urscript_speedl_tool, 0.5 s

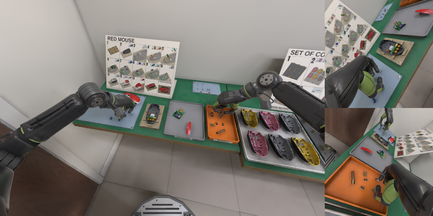R 283 479 396, 1 100 0, -96 1 27, 6, tips 17 32 107, 18 62 108, 6 44 74, -10 40 66, -22 39 60. L -171 482 389, -8 100 1, -59 -4 -81, 5, tips 17 -32 107, 18 -62 108, 6 -44 74, -10 -40 66, -22 -39 60. Base. Head 0 48. Camera 523, 0 74 67, 100 0 0

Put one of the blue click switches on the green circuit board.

speedl(in_tool([0.000, 0.000, 0.000, 0.00, 0.00, 0.00]), a=5) # right
rq_move(241) # right
set_thumb([0.000, 0.000, 0.000]) # right
set_index([0.000, 0.000, 0.000]) # right
set_middle([0.000, 0.000, 0.000]) # right
set_ring([0.000, 0.000, 0.000]) # right
set_little([0.000, 0.000, 0.000]) # right
speedl(in_tool([-0.059, 0.042, 0.013, -0.06, -0.02, -0.68]), a=5) # left
rq_move(240) # left
set_thumb([0.000, 0.000, 0.000]) # left
set_index([0.000, 0.000, 0.000]) # left
set_middle([0.000, 0.000, 0.000]) # left
set_ring([0.000, 0.000, 0.000]) # left
set_little([0.000, 0.000, 0.000]) # left
set_base([0.000, 0.000, 0.000])
set_head([0.00, 0.00])
